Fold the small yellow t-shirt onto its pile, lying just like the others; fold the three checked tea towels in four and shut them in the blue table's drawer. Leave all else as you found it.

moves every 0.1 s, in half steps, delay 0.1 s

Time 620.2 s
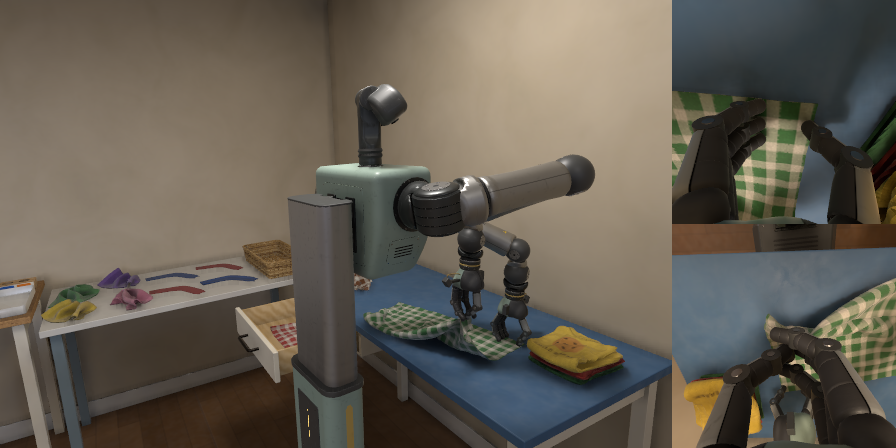C512 R591640559495600498449500586000t500500641i523495641m500515649r477494642e638533515 L637676588497600504559505419041t500530644i523471647m500471646r477471647e578568608

L493504503t500499501r500501500
Lt500494499i500504499m500503499r500503499
Lt500490498i500506499m500506499r500505499
L493504504t500487497i500506499m500507499r500507499
Lt500483495i500508498m500508498r500509498
Lt500483495i500510498m500509498r500510498
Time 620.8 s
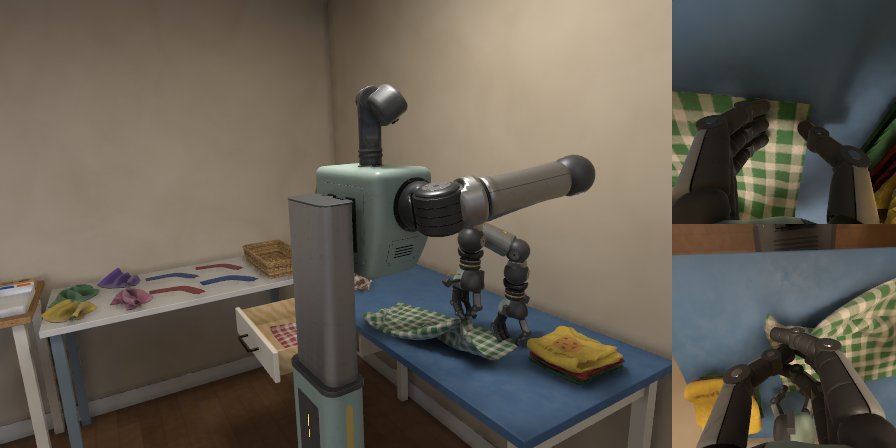C512 R591640559495600498449500586000t500500641i523495641m500515649r477494642e638533515 L637677588497600504559505419027t500521643i523477646m500477645r477477646e578568608

L493498503t500486495i500509498m500509498r500509498
Lt500494499i500506499m500506500
L496498501t500501502i500503501m500502501r500502501
Lt500504503i500500501
L496498501t500506503i500498501m500499501r500498501
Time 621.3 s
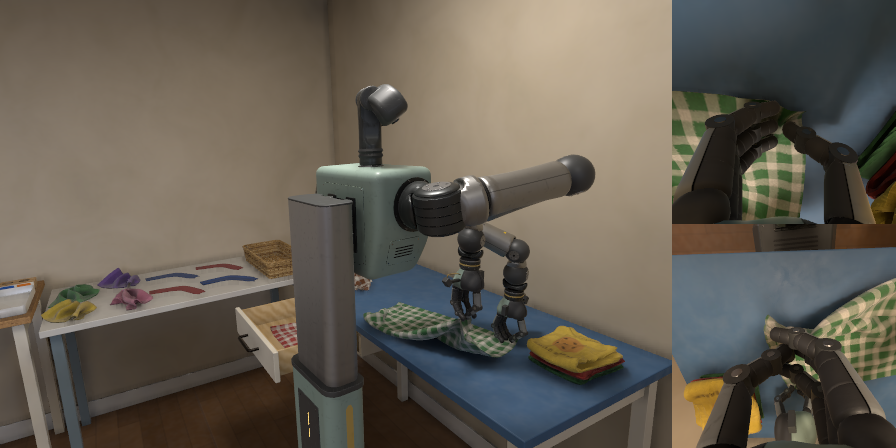C512 R591640559495600498449500586000t500500641i523495641m500515649r477494642e638533515 L637677589497600504559505419005t500509640i523487645m500485644r477486644e578568609

Lt500509504i500496502m500496502r500496502
L495498503t500511504i500494502m500495502r500494502
Lt500510504i500494502r500494502
Lt500510503i500495501m500496501
Lt500510503i500498500m500498500r500499500
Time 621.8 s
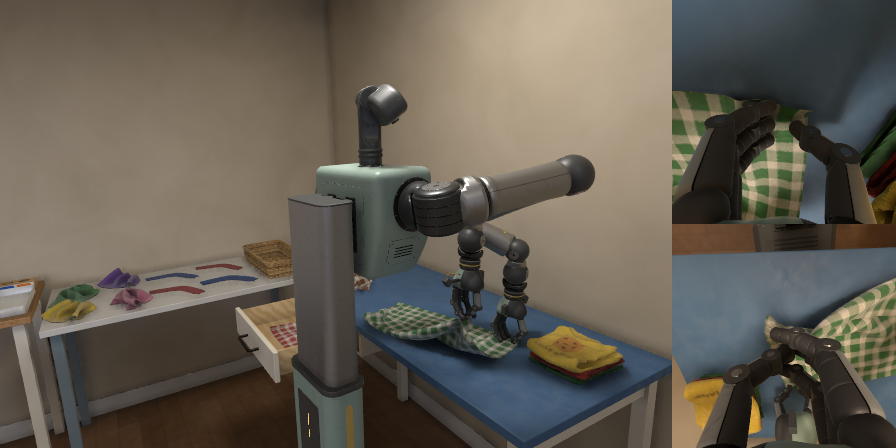C512 R591640559495600498449500586000t500500641i523495641m500515649r477494642e638533515 L636676589497600504559505419018t500516643i523481647m500481647r477481647e578568609

Lt500503502i500501500m500501500r500501500
Lt500497500i500504499m500504499r500503499
L496504501t500493498i500506498m500506498r500505498
Lt500502501i500501500m500501500r500501500
hold
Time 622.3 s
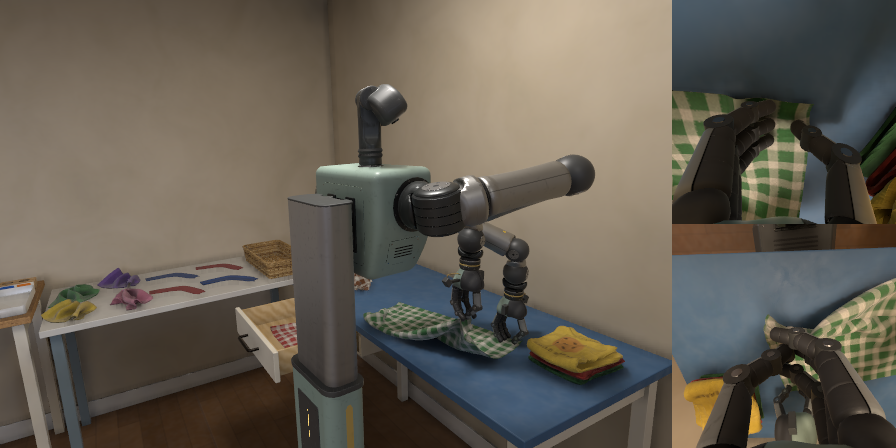C512 R591640559495600498449500586000t500500641i523495641m500515649r477494642e638533515 L637676589497600504559505419013t500515643i523484646m500484646r477483646e578568609

L493500504t500500501i500500501m500500501r500501500
Lt500493498i500505499m500504499r500505499
Lt500486494i500508497m500508497r500508497
Lt500484493i500510497m500510497r500509497
Lt500486493i500509497m500509497r500508497
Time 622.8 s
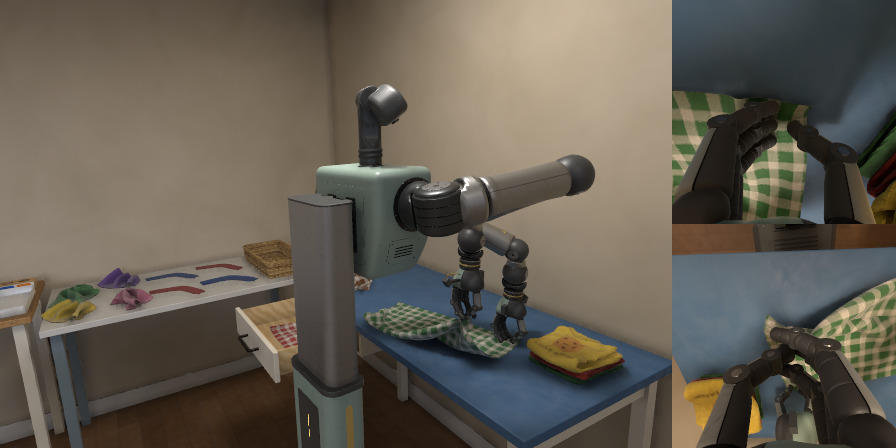C512 R591640559495600497449500586000t500500641i523495641m500515649r477494642e638533515 L636677589497600504559505419002t500508641i523488645m500488645r477488645e578568610

L495498503t500490496i500507498m500507498r500507498
Lt500492497i500506499m500508498r500506499
L495498503
Lt500493497m500510497r500503500
L495498503t500492496i500503499m500511496r500503499
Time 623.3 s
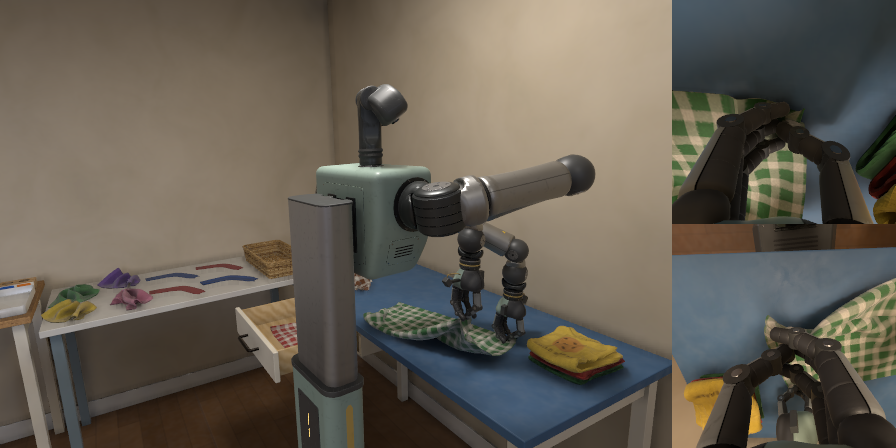C512 R591640559495600498449500586000t500500641i523495641m500515649r477494642e638533515 L636677590497600504559505419000t500500638i523497643m500489645r477497642e578568610

Lt500491496i500503499m500512496r500503499
hold
L496500501t500491496m500513496r500502500
Li500502499m500514495
Lt500491495i500502500r500502500
hold
L496498501t500496498i500498501m500511496r500498501
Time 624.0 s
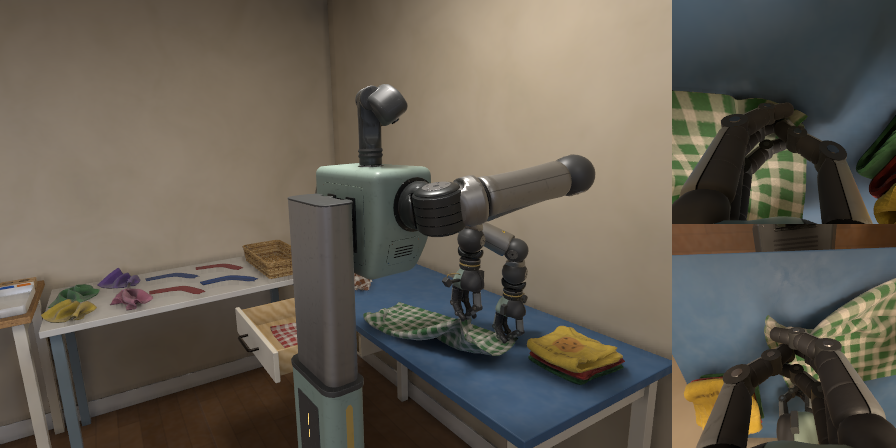C512 R591640559495600498449500586000t500500641i523495641m500515649r477494642e638533515 L636676590497600505559505419000t500498639i523502642m500489646r477501642e578568610

L496496499t500506503i500492503m500505498r500492503
L496494499t500516506i500485505m500498500r500485505
L496490499t500512505i500490504m500501500r500490504
L498490500t500513504i500491502m500498500r500491502
L498490500t500506502i500497501m500499500r500497501
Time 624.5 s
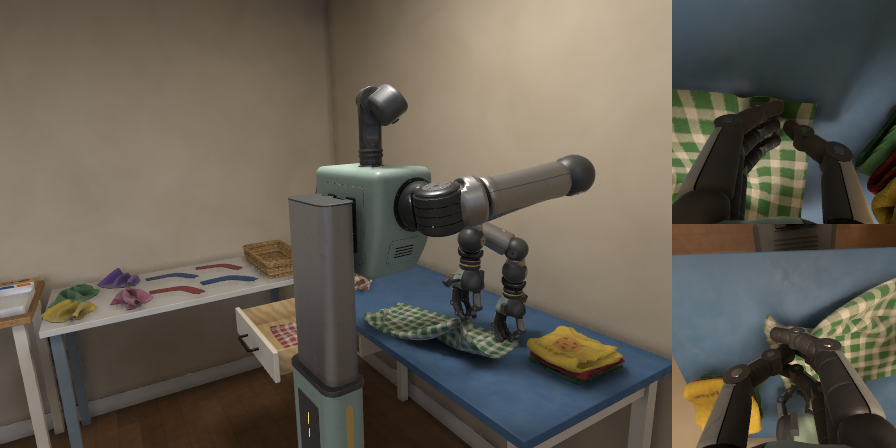C512 R591640559495600497449500586000t500500641i523495641m500515649r477494642e638533515 L636675590497600504559505419005t500511644i523489646m500488647r477489646e578567611

L499490498t500507501i500495500m500496500r500495500
L498492500t500503500i500498500m500498500r500499500
L496492499t500505500i500495500m500496500r500496500
L496492499t500502500i500498500m500499500r500499500
L498492500t500505500i500496500m500496500r500495500
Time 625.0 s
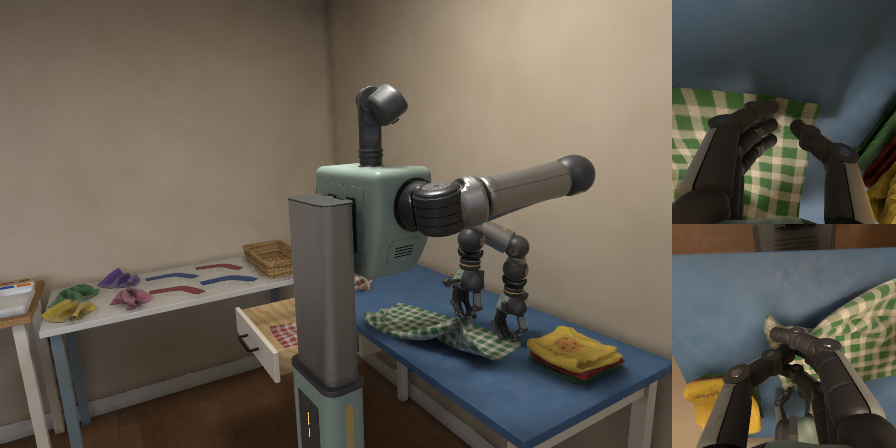C512 R591640559495600498449500586000t500500641i523495641m500515649r477494642e638533515 L636673589497600505559506419015t500517645i523484646m500484647r477484646e578565611

L499492498t500502500i500499500m500498500r500498500
L497490497t500505500i500495500m500495500r500495500
L496492499t500507500i500493500m500493500r500493500
L498494501t500510500i500490500m500490500r500490500
Lt500511500i500489500m500489500r500489500
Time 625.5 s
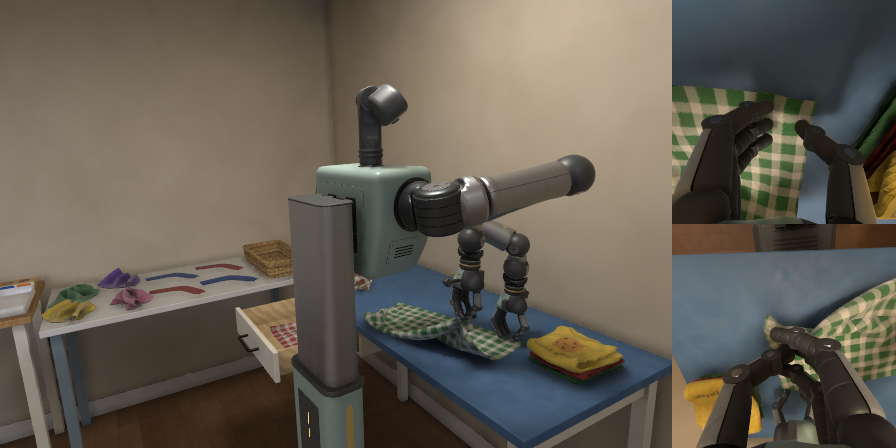C512 R591640559495600498449500586000t500500641i523495641m500515649r477494642e638533515 L637672589497600504559506419030t500525645i523477647m500477647r477477646e579565611

Lt500509500i500491500m500491500r500491500
hold
hold
L496500501t500502500m500498500
L493500503t500502500i500499500r500499500
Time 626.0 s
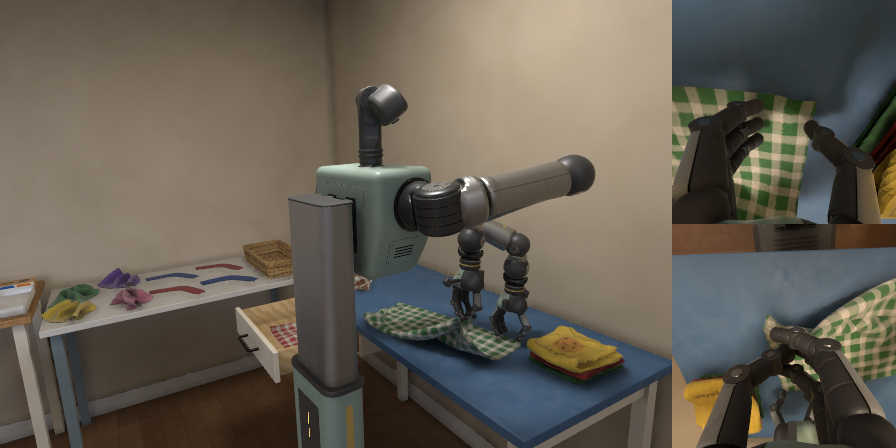C512 R591640559495600498449500586000t500500641i523495641m500515649r477494642e638533515 L637672589497600504559505419048t500533645i523468647m500468647r477468647e579565611

L493504504499500498500t500504500i500497500m500497500r500497500
L492506506497500497500t500502500i500498500m500499500r500498500
L492510506t500503500i500497500m500497500r500497500
L495514503
L496514499t500502500i500498500
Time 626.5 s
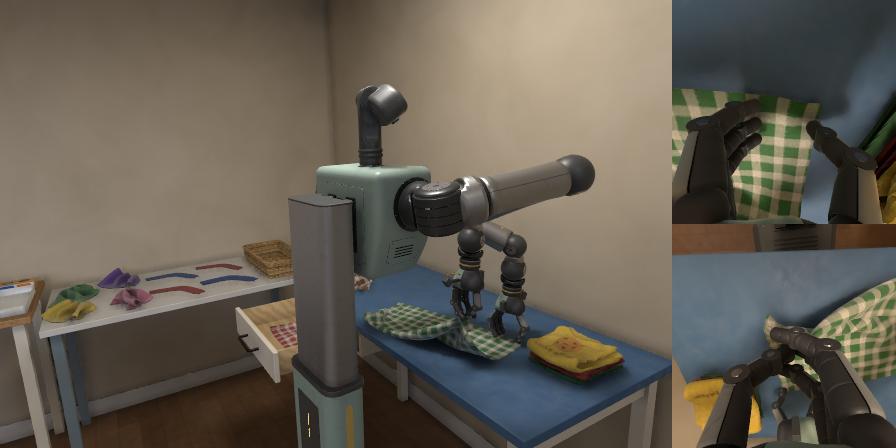C512 R591640559495600497449500586000t500500641i523495641m500515649r477494642e638533515 L636674590498600503559504419053t500536645i523465647m500465647r477465646e578566613

L496510499
L496506501
L496504501
hold
Lt500502500
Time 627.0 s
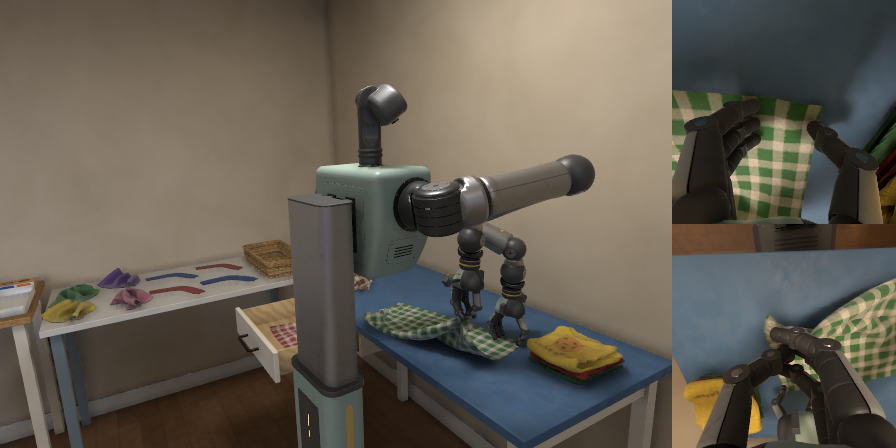C512 R591640559495600498449500586000t500500641i523495641m500515649r477494642e638533515 L636676589498600503559503419054t500536645i523464646m500465647r477465646e578567613

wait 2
Lt500500501i500501500m500501500r500501500
Lt500496500i500502500m500502500r500502500
L496504501t500492500i500504500m500504500r500504500
Lt500491499i500505499m500505499r500505499
Lt500487498i500507499m500507499r500507499
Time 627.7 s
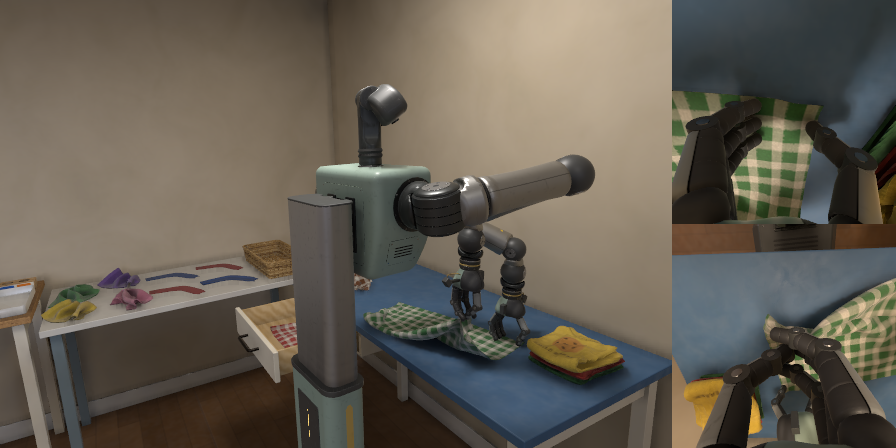C512 R591640559495600498449500586000t500500641i523495641m500515649r477494642e638533515 L636676589499600502559503419047t500532644i523468646m500468646r477468646e578567613

Li500506499m500506499r500506499
Lt500492499i500505500m500505500r500505500
Lt500507502i500498501m500498501r500498501
Lt500510503i500497501m500497501
Li500499501m500499501r500499501
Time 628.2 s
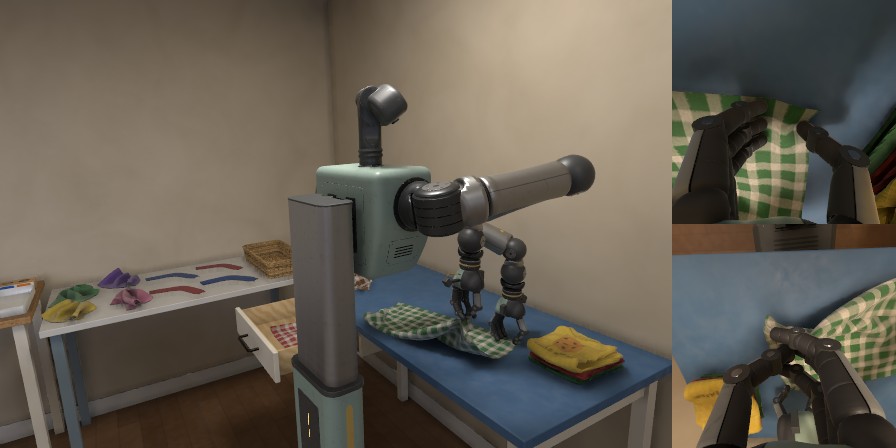C512 R591640559495600498449500586000t500500641i523495641m500515649r477494642e638533515 L636676589498600503559503419037t500526643i523471646m500471646r477471646e578567613

Lt500509503
L496504501t500503502m500502500
Lt500500501i500501500
Lt500494499i500504499m500504499r500504499
Lt500489497i500507498m500507498r500507498
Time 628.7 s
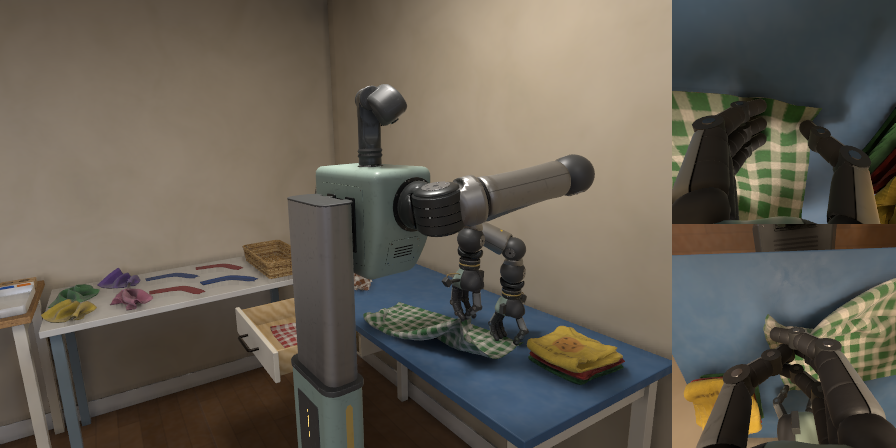C512 R591640559495600497449500586000t500500641i523495641m500515649r477494642e638533515 L636676589499600502559503419036t500527644i523472647m500473647r477472647e578567613

Lt500500501i500502500m500501500r500502500
Lt500502501
Lt500500501i500501501m500501501r500501501
Lt500497500i500503500m500503500r500503500
Lt500495499i500504499m500504499r500504499
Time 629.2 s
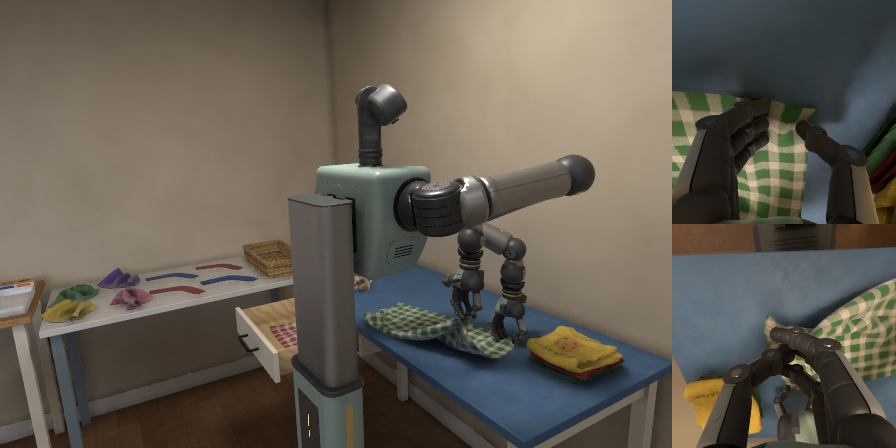C512 R591640559495600498449500586000t500500641i523495641m500515649r477494642e638533515 L636676589498600502559503419028t500522643i523476646m500476646r477476647e578567613

L495504503t500491498i500506499m500506499r500506499
Lt500490498i500506499m500506499r500506499
Lt500490497i500506499m500507499r500506499
Lt500493498i500505499r500505499
Lt500498500i500503500
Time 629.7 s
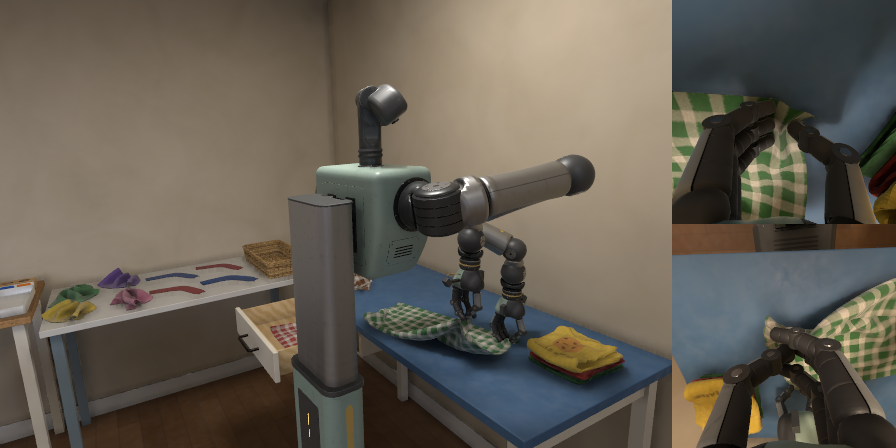C512 R591640559495600497449500586000t500500641i523495641m500515649r477494642e638533515 L636677590498600503559504419010t500511641i523483645m500484645r477484645e578567612

Lt500502502m500501500r500501500
Lt500504503i500500501m500500501r500499501
Lt500504502i500499501
Lt500504502
hold
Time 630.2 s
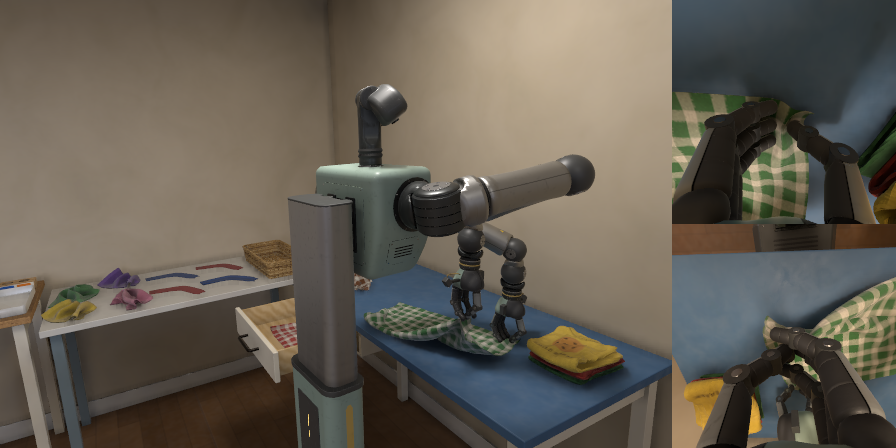C512 R591640559495600498449500586000t500500641i523495641m500515649r477494642e638533515 L636676590498600503559504419011t500513642i523483646m500484646r477484646e578567612

Lt500504502
Lm500500501
Lt500504502m500499501r500499501
Lt500505502i500499501
Li500500501m500500501r500500501
Lt500503502
Lt500503502
Lt500498500i500502499m500502499r500503499
L494506501t500492497i500505498m500506498r500506498
Lt500489495i500507497m500508497r500508497
Lt500485493i500509497m500510497r500509497
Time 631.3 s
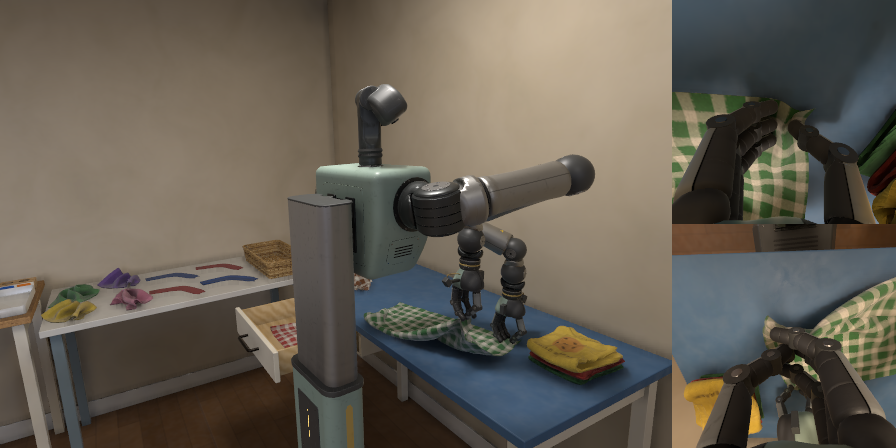C512 R591640559495600498449500586000t500500641i523495641m500515649r477494642e638533515 L636676590498600503559503419007t500511642i523486645m500486646r477487646e578567612

Lt500486493i500508497m500509497r500507497
L496502499t500487494i500507498m500509497r500507498
Lt500487494i500505499m500510497
Lm500511497
Lt500487493i500503499r500505498
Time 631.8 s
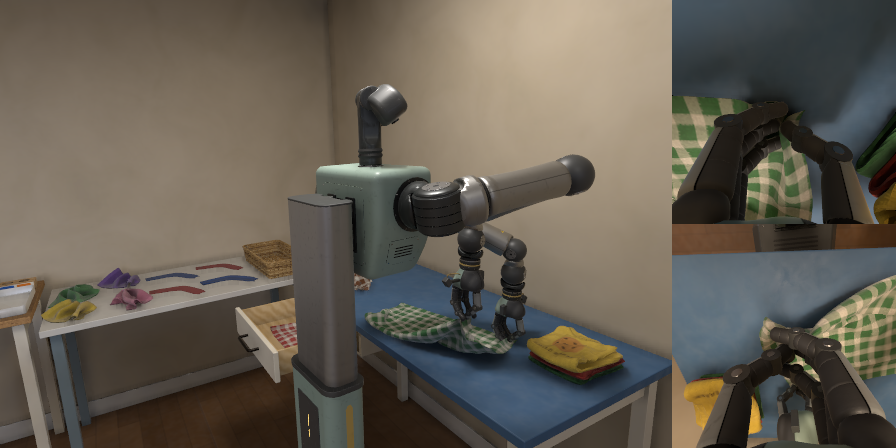C512 R591640559495600498449500586000t500500641i523495641m500515649r477494642e638533515 L636677589498600503559504419000t500505641i523496642m500487645r477495643e578568612

Lm500513496
Lt500486492
Lt500486493i500501500
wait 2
Lt500486492i500501500m500514496r500505499
hold
L495500503i500501500
R498498501 L495492503i500501500m500515496
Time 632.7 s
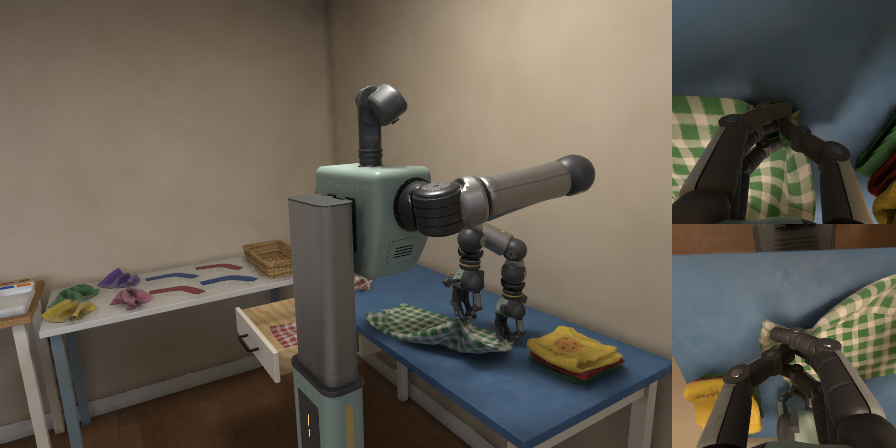C512 R591640559495600498449500586000t500500641i523495641m500515649r477494642e638533515 L636676589498600503559504419000t500504641i523499642m500487646r477497644e578567612

R497496503 L497476505t500485492
R495492503 L498456508i500501500r500504498
R493490504 L498438510i500501500m500517494
R492488506 L497428512t500486492i500502500r500503499
R492486506500498498500 L498424516
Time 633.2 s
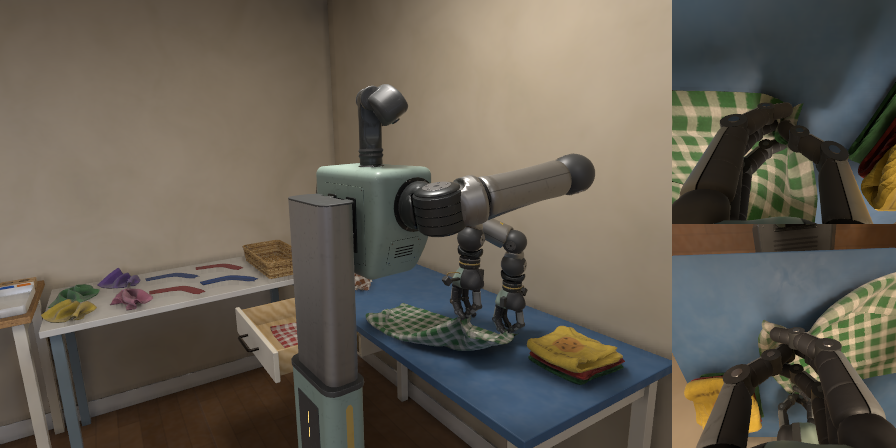C512 R590639560495600497449500586000t500500641i523495641m500515649r477494642e638532516 L636666591498600503559504419000t500502641i523500642m500485647r477500642e578559618

R492484508500496498500 L500424518498498501500m500518493
R489482512503494497500 L499424520t500486492i500501500m500519493r500502499
R487480513503492497500 L498428524496498501500r500502499
R484476515503492495500 L497426528e494448527
R484474517503492495500 L497426530496496501500i500501500r500502499e491444522
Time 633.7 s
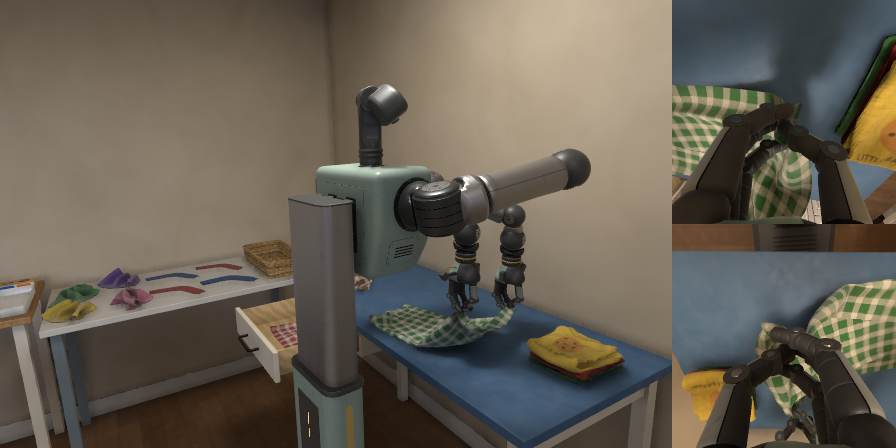C512 R588634563498600499444499583000t500500641i523495641m500515649r477494642e636528519 L637647597498600501560502420000t500502641i523502642m500485648r477501642e576546627

R484472515503492497500 L496428534t500486491e489442520
R487470513501492496500 L494430534498498501500m500520493e488444516
R489468510501492494500 L494430534498496500500e485450519
R490466506503490495500 L492434535498494500500e480454524
R495462503503488495500 L491434537499490498500t500485491r500503499e478448522
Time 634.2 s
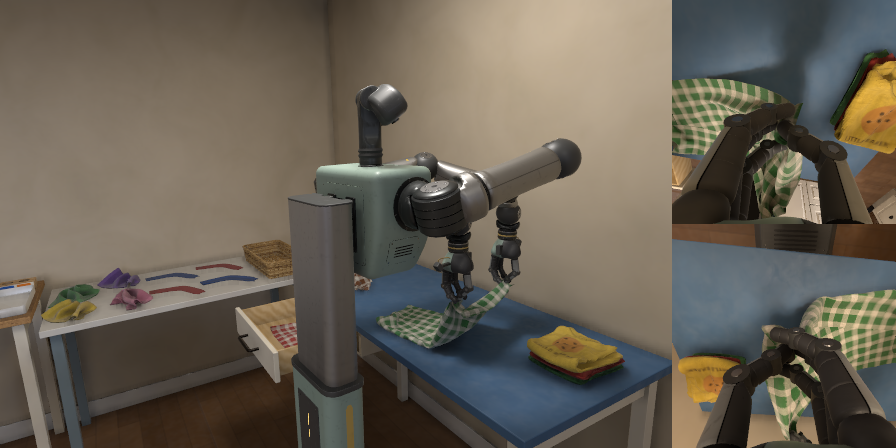C512 R586627566502600501438500579000t500500641i523495641m500515649r477494642e633521523 L636628606498600499563500422000t500502641i523503642m500485648r477501642e571530634

R498458500503484495500 L490436541501484496500e476452523
R500450498501480494500 L488436544501480494500e472460530
R504444499501480494500t500515491 L485440546501480494500e467464533
R506440499501480494500 L484440550501480494500i500501500e465454527
R506438499501480494500i500499500 L482442549501480494500e466456523
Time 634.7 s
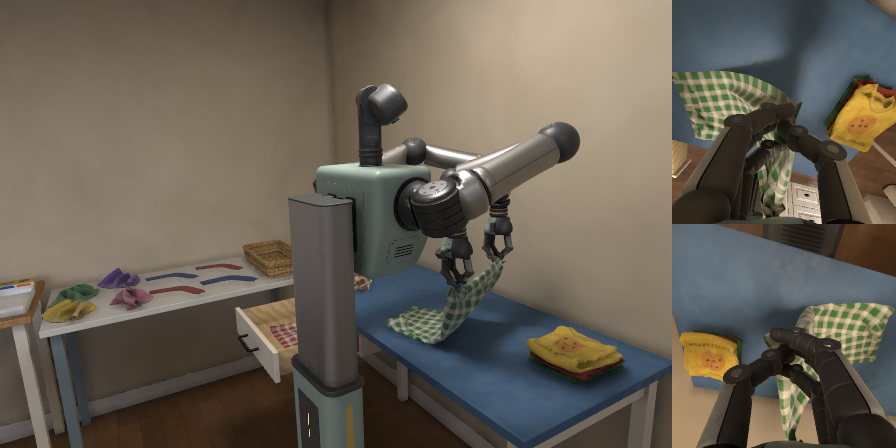C512 R587614566507600505426502567000t500501641i523495641m500515649r477494642e630510518 L634611617503600499574497433000t500501641i523503642m500485648r477502642e562517643

R509434498501480494500 L482440549503480495500
R511434498502480492500e475438459 L480442549503480495500m500521492
R509448498501486494500r500499499e472440463 L485454540501484494500e471474518
R502474499500494498500e484470480 L490478518
hold
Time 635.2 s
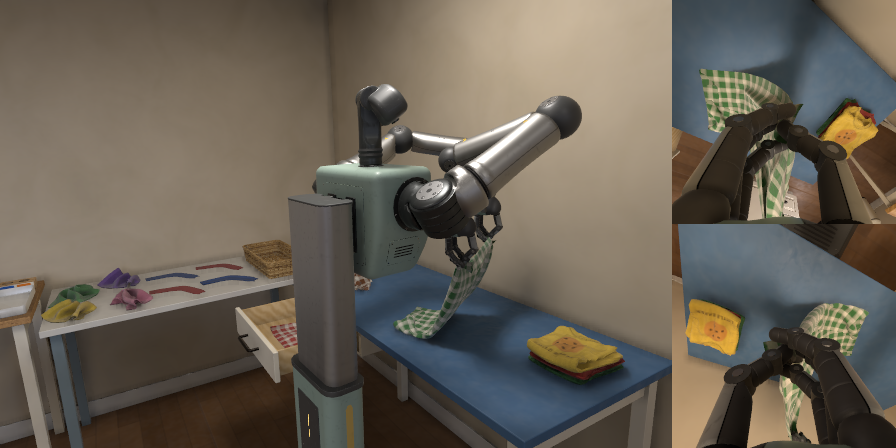C512 R589598566512599508417505555000t500502641i523494641m500516650r477494641e625497509 L630597630508600502584494446000t500501641i523504642m500485648r477502642e554509649

hold
hold
hold
hold
R500472498501492496500 L488472518502490499500
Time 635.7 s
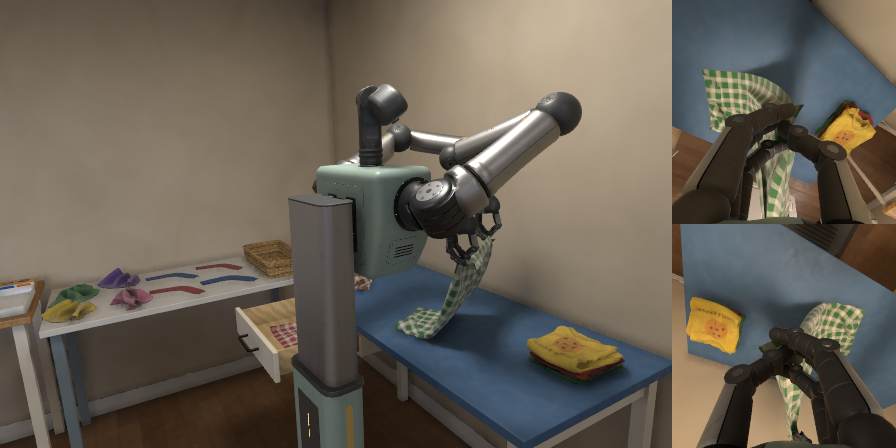C512 R590599566511599508417505555000t500502641i523494641m500516650r477493641e625497509 L630598629508600502584494446000t500501641i523504642m500485648r477502642e554509648

R511446498501482494500 L479450536503482495500e469470511
R515436499502478492500 L474438541500478490500e453456516
R519440498500476492500m500475490 L473440537500476490500
R527440500498476489500 L475440537500474490500
R537440500498474489500e473468459 L476440540498472489500
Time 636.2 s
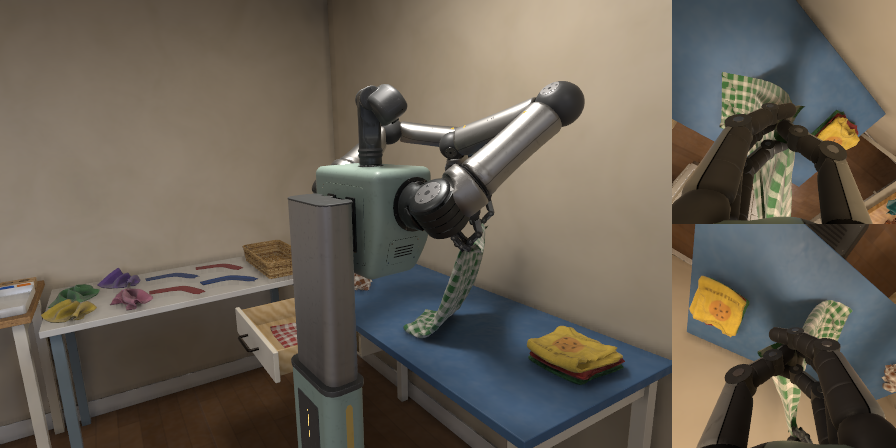C512 R594585567516598511409510540000t500503640i523494641m500516650r477493641e621491499 L625585638514599505591489461000t500501641i523504642m500485648r477502642e542500653

R547440503498474489500e466462453 L476438542498472489500
R551440504499474487500e471472458 L474438539501472488500e449468509
R552442504499474487500e483486467 L473440535501474488500e452466503
R556442505499476487500e478482470 L476440533498474489500e457476506
R560442508499476487500e470476472 L478442534498472489500
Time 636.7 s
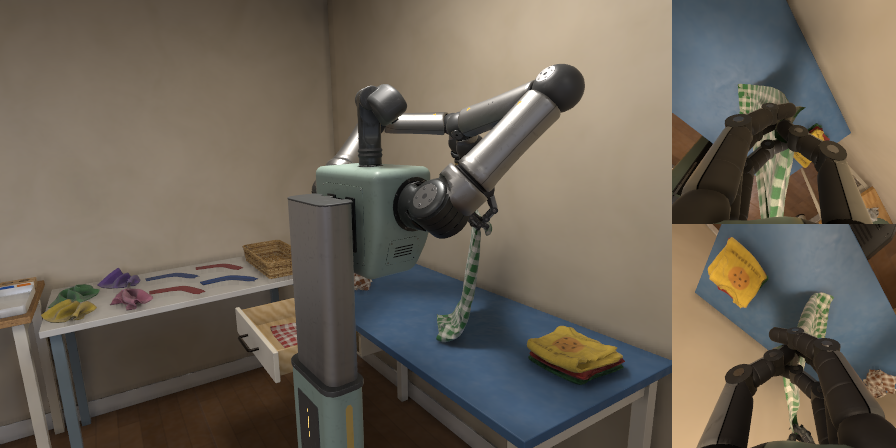C512 R607569569523596516404520517000t500504640i523494641m500517650r477493641e614483488 L619569648523597508596479484000t500501641i523504642m500485648r477502642e528493657

R561446510497474487500e476482478 L481446530500472490500e463480500
R559448512497474487500e487490487 L483446527501472488500e465472492
R557450511497476487500e491494494 L485448521499472487500e469476493
R556450513497478487500e491492502 L488450518499472487500
R554452515495478486500e489490510 L488452518496474489500
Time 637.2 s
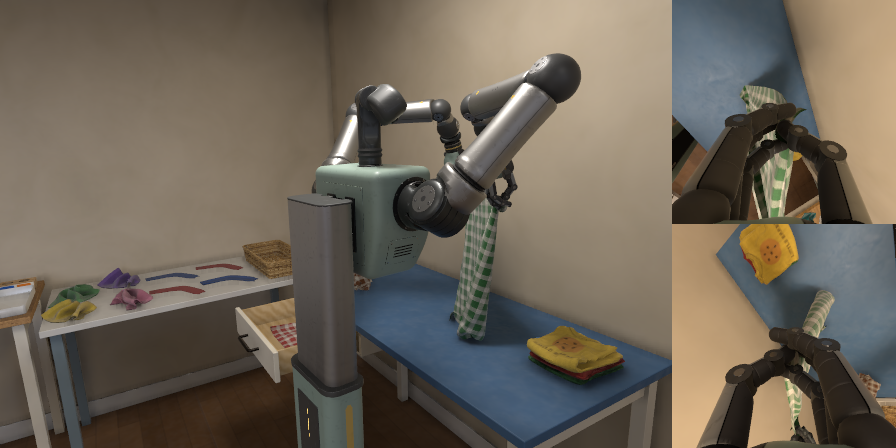C512 R623555573529593521405531494000t500504640i523494641m500517650r477493641e609480484 L615555654531594513595468508000t500501641i523504642m500485648r477502642e518488656

R556456517495480486500e491490514 L488452516496476489500
R557456520495480486500 L488456516497478487500
R557456520495480486500 L491456514497478487500
R557458520495480485500 L491458512497476487500e481488493
R561462520495480485500 L491458510497476487500e478482487
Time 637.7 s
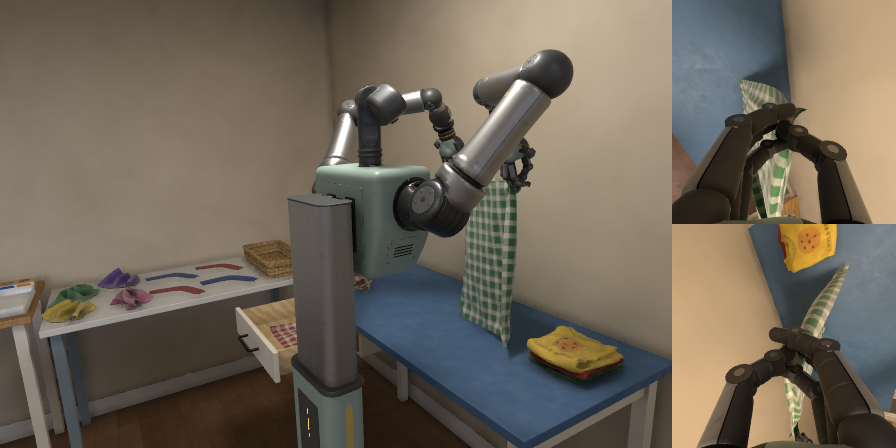C512 R640541581536590525414542472000t500504640i523494641m500517650r477493641e607477488 L613542658539590518586457529000t500501641i523504642m500485648r477501642e512485656

R561462520495482486500 L492460508497478487500e482486490
R557466520495484486500 L494464507496478489500e489492495
R549472520496486489500 L494470507496480491500e493496496
R538482513498490491500e508506520 L494480507497486493500
R526490504497494493500e509506514 L495488505499492496500
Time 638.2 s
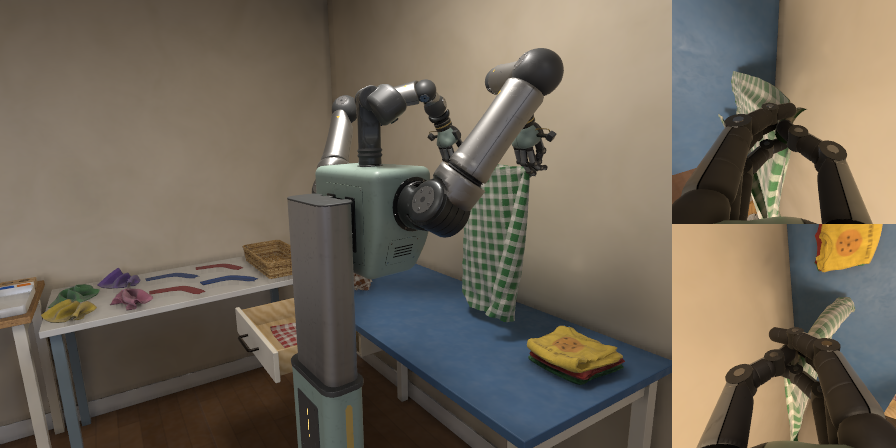C512 R652533588540587528422548459000t500504639i523494641m500517650r477493641e606477495 L613533659544587522576451543000t500501641i523504642m500485648r477500643e508483654

hold
R506498493 L496496501
hold
hold
L495500503500498500500
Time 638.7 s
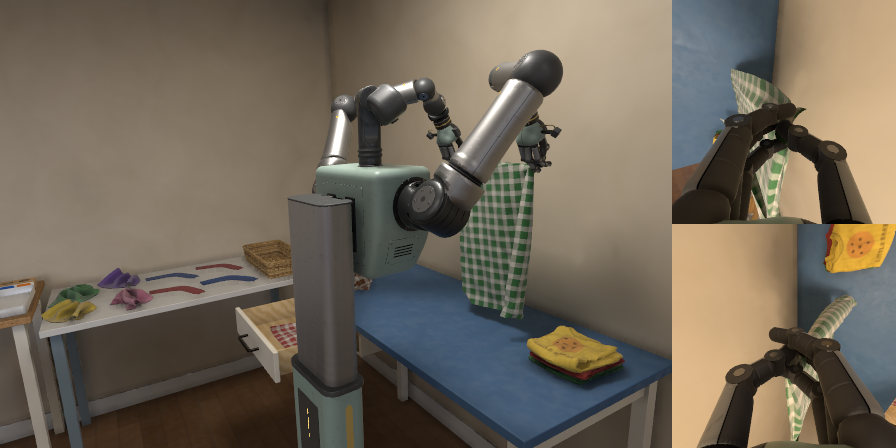C512 R654532589541587529424550457000t500504639i523494641m500517651r477493641e606477495 L613532659545587522574450545000t500501641i523504642m500485648r477500643e508482654

hold
hold
hold
hold
hold
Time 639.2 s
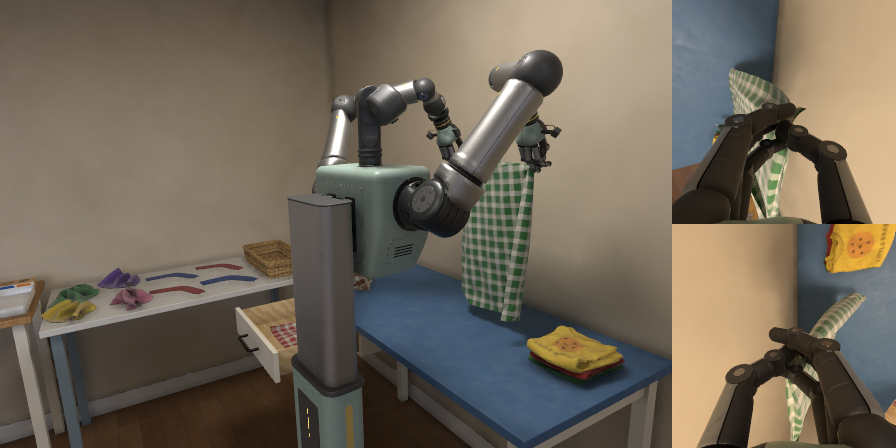C512 R654532589541587529424550457000t500504639i523494641m500517651r477493641e606477495 L613532659545587522574450545000t500501641i523504642m500485648r477500643e508482654

hold
hold
hold
hold
hold
